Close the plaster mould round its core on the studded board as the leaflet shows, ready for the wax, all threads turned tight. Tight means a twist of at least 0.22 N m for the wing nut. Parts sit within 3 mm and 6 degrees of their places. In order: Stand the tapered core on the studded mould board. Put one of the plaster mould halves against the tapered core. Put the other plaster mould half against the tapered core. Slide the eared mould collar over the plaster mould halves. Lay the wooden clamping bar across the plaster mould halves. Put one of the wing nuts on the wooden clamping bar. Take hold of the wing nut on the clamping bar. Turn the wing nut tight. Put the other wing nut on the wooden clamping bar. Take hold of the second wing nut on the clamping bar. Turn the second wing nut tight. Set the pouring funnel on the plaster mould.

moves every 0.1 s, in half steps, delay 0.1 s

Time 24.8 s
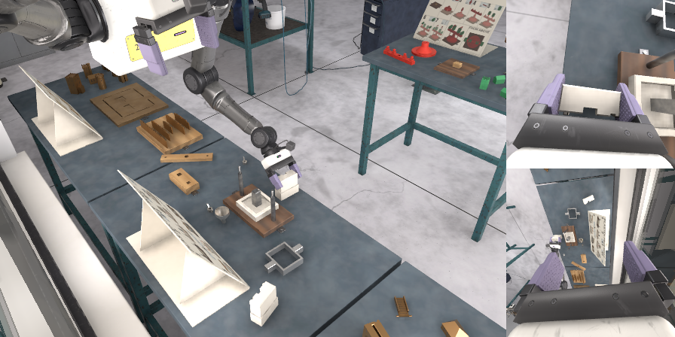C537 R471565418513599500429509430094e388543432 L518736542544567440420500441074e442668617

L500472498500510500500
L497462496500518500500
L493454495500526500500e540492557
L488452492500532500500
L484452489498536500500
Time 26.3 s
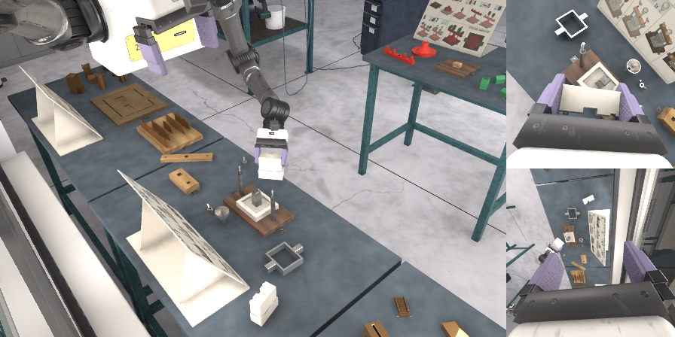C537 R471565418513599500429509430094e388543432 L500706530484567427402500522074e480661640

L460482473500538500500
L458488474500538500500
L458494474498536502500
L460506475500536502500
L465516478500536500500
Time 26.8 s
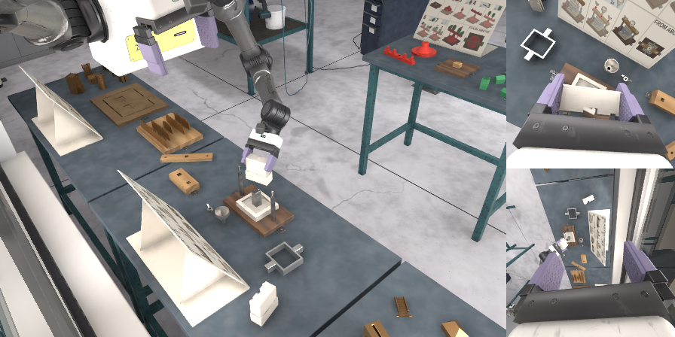C537 R471565418513599500429509430094e388543432 L489703523459566437416500554074e492662633

L472528483500534500500
L479540488500532500500
L486552493500526500500
L493560497500516500500
L496560501500508500500
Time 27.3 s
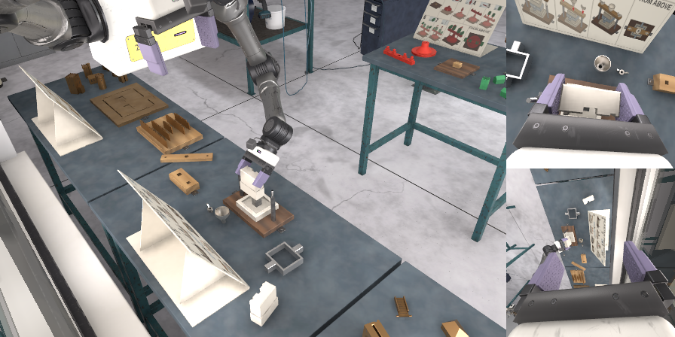C537 R471565418513599500429509430094e388543432 L483714519443566451435500576074e499665622

L498552502
L502534500
L502518500
hold
hold
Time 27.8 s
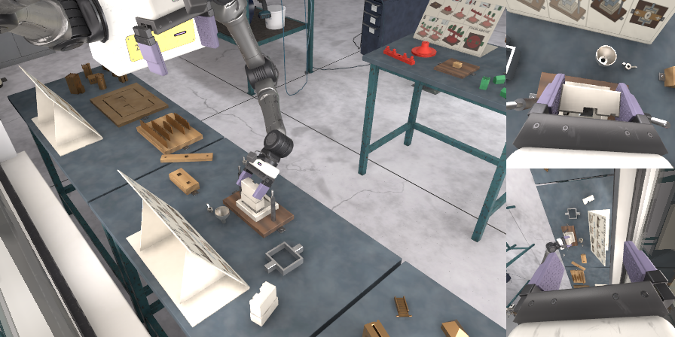C537 R471565418513599500429509430094e388543432 L483725519442566452436500577074e497667618

hold
L500502500
L500506500
L500508500
L500508500
L500510500
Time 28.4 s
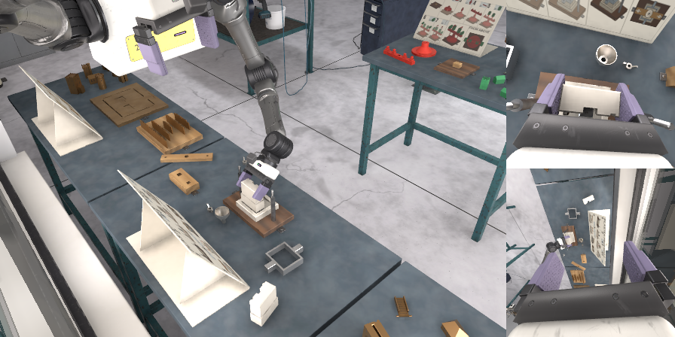C537 R471565418513599500429509430094e388543432 L483726519442566452436500577074e497667618

L500510500
L498512500
L500508500500500502500
L500500500500500500500
hold
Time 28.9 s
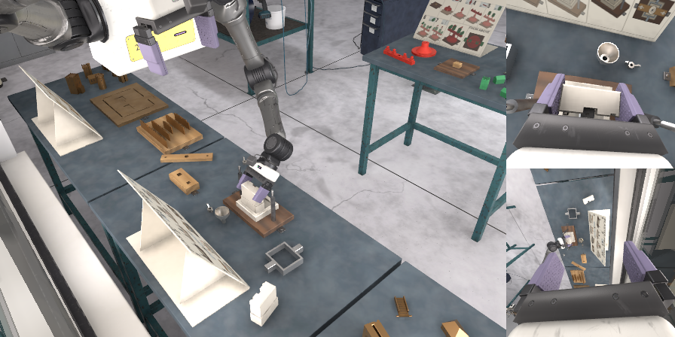C537 R471565418513599500429509430094e388543432 L483728519442566452436500577074e496668617

hold
hold
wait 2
L500500500500500502514
hold
L498500500
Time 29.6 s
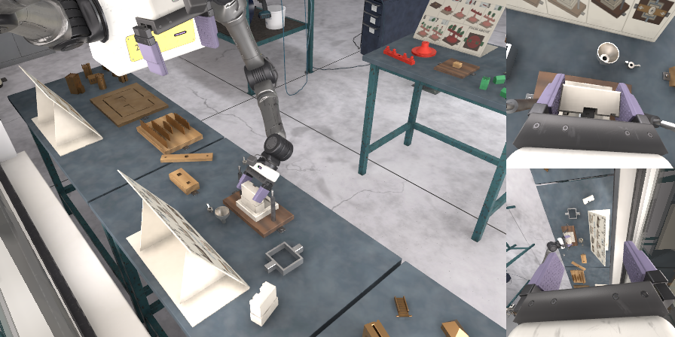C537 R471565418513599500429509430094e388543432 L483728519442566452436500577074e496668617

hold
hold
hold
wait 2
L505490505
L512478510
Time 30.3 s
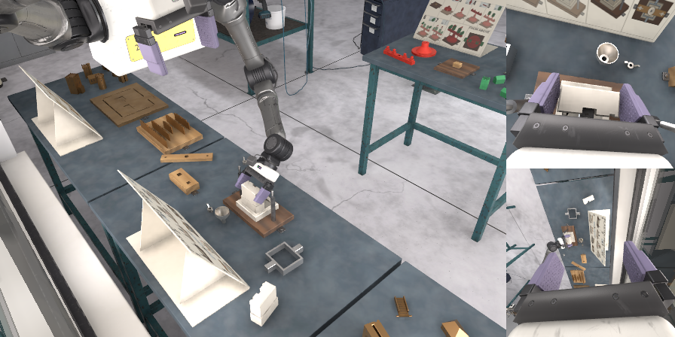C537 R471565418513599500429509430094e388543432 L482728519442566452436500577088e496668617

L520460516
L522440518
L519424514
L512416510
L505432503
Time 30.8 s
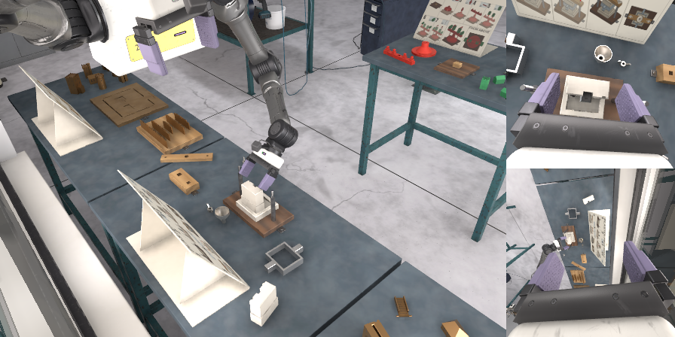C537 R471565418513599500429509430094e388543432 L487715523442566452436500577088e502663624

L500454500
L500478498
hold
L500500500
hold
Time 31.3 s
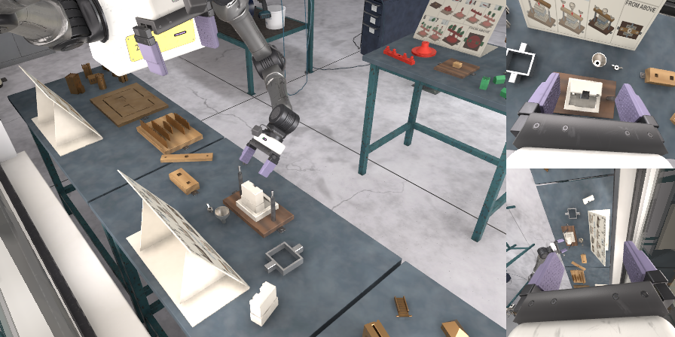C537 R471565418513599500429509430094e388543432 L488704524442566452436500577088e505661626

hold
B505500500
B513499500
B522499500
B531500500
B540500500
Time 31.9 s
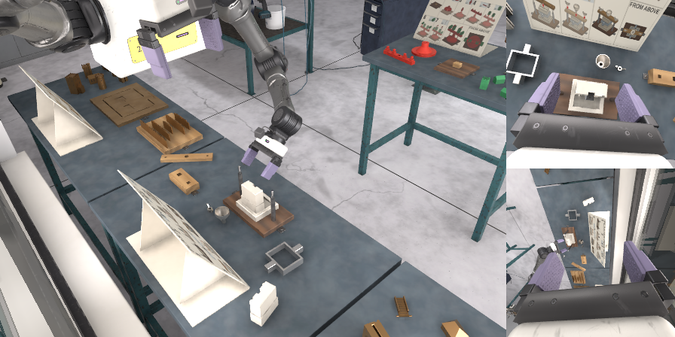C537 R474565414513599500429509430094e391543428 L490704520442566452436500577088e508661622

B547500500
B553500500
B559499501
B563499501
B566500500
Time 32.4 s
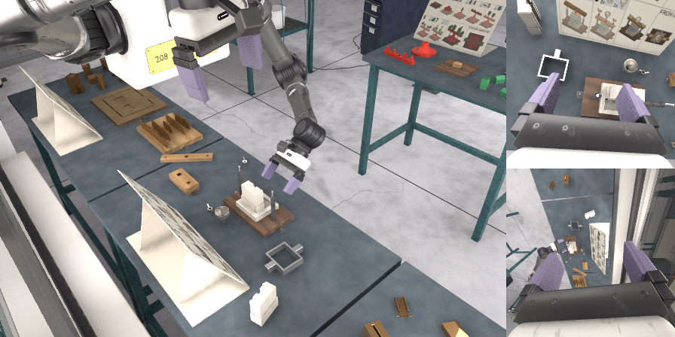C537 R491566394513599500429509430094e408543407 L507704499442566452436500577088e524661602

B568500500
B569499500
B569499500
B567500500
B563500501
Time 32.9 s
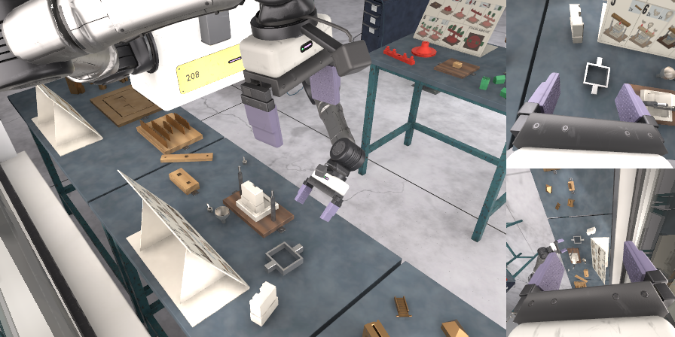C537 R515565365513599500429509430094e432543378 L531704470442566452436500577088e548661573

B559499501
B554499500
B548500500
B540500500
B532500500
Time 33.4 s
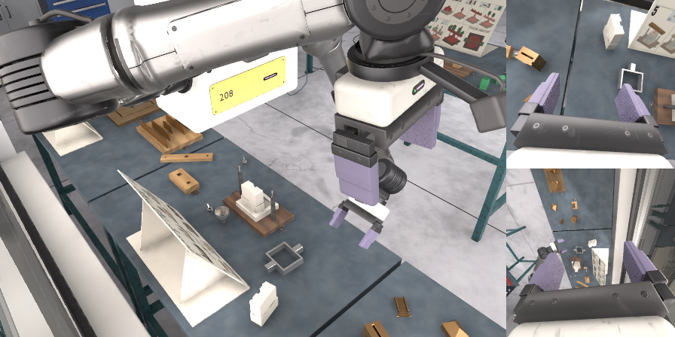C537 R535565340513599500429509430094e452543354 L552704446442566452436500577088e568661549

B524500500
B515499500
hold
hold
hold
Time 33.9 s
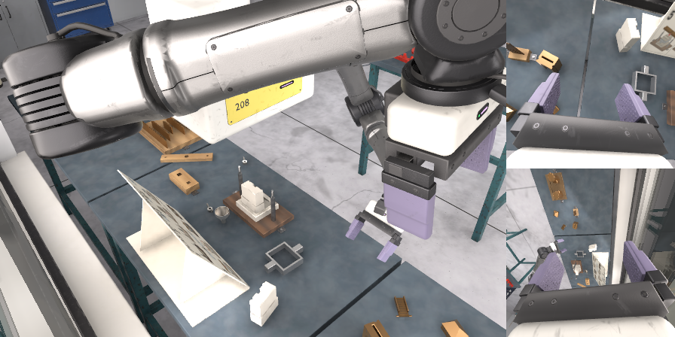C537 R542565331513599500429509430094e459543345 L558704437442566452436500577088e575661540

hold
hold
hold
L493502497500504500504
L482504493500510500500
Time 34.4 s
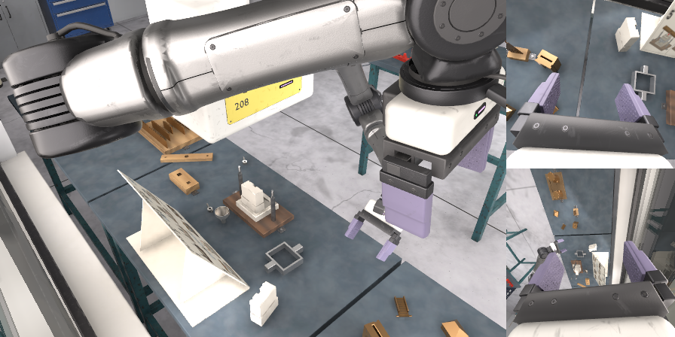C537 R542565332513599500429509430094e459543345 L558704438442566452436500577088e575661540

L467506488500520500500
L456510484502528500500
L447514480502532498500
L440514477500534498500
L439514480500536500500
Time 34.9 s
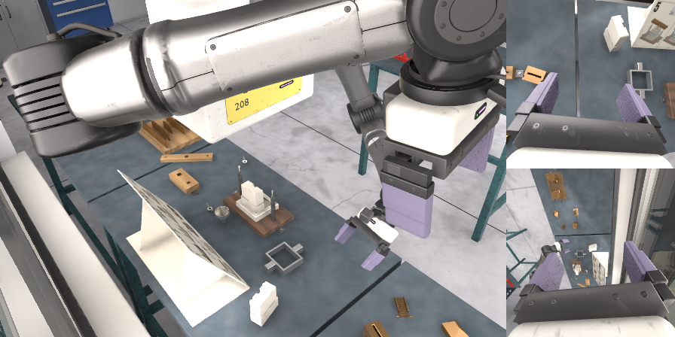C537 R542565332513599500429509430094e459543345 L549706434434567465453500588092e575664531

L441516479502538500500
L443516481502536498500
L441516479500536498500
L441518481500536498500
L441518481502536500500
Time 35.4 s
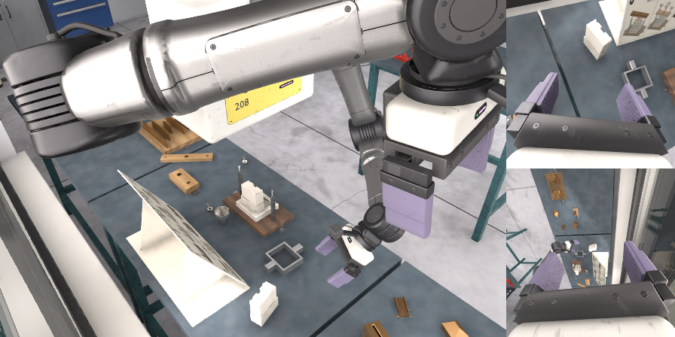C537 R542565332513599500429509430094e459543345 L532711428427567490486500599092e573668514

L443518483502538500500
L443520483500538498500
L444520485500536498500
L444522485500536498500
L444526487500536498500
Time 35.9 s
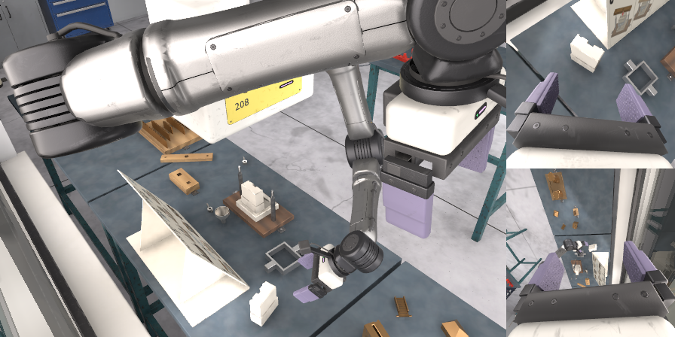C537 R542565332513599500429509430094e459543345 L516716423429568516522500598092e568670495

L447528490500536498500
L452528495500534498500
L461528498500530498500
L473522499500520500500
L484516501500512500500
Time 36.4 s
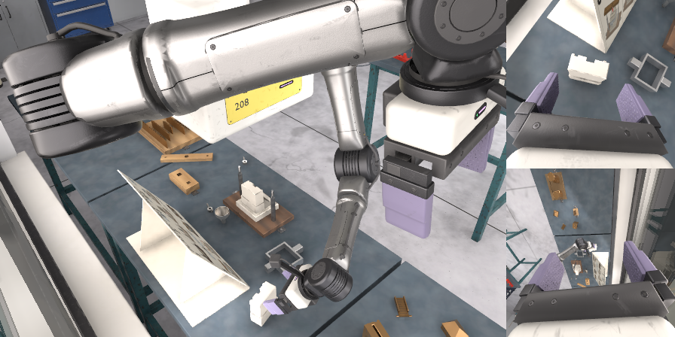C537 R542565332513599500429509430094e459543345 L503724421438569537552500586092e558669478

hold
L498502500500502500500
hold
hold
hold
hold
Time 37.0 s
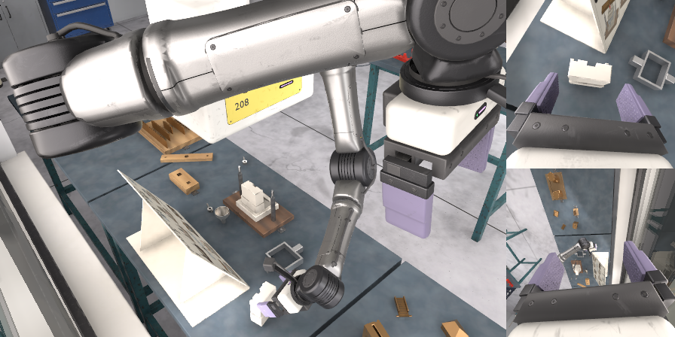C537 R542565332513599500429509430094e459543345 L500726421441569541557500582092e556669475

L491512506
L482526510
L473538516
L473544518498500498500
L479536517
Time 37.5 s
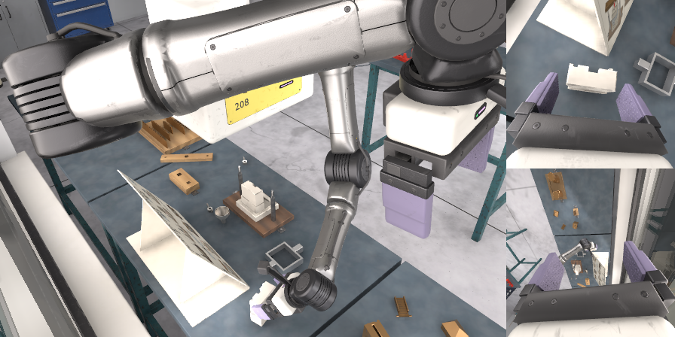C537 R542565332513599500429509430094e459543345 L496732423441569541557500582092e553669475

L488522511
L496510503500500500500
hold
hold
L500500500500500500469
hold
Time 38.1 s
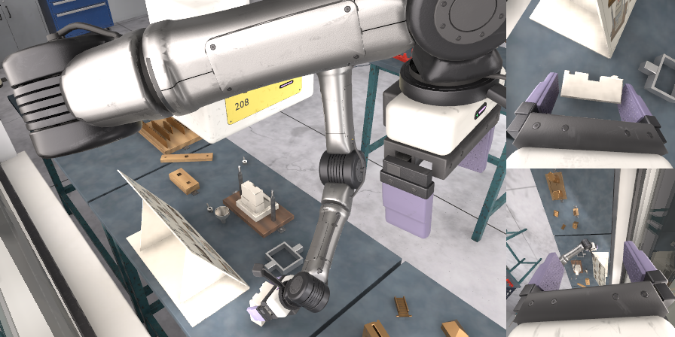C537 R542565332513599500429509430094e459543345 L494736425441570541557500582092e549670475

hold
hold
hold
hold
hold
hold
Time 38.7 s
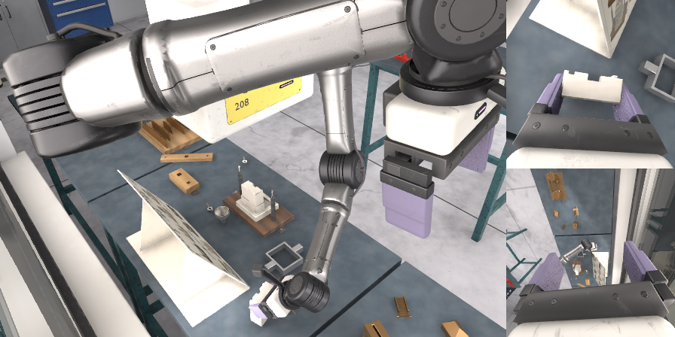C537 R542565332513599500429509430094e459543345 L494736425441570541557500582074e549670475

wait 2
L500490502
L501478504500496500500
L498458513500490500500
L497438525500482500500
L499428547500476500500
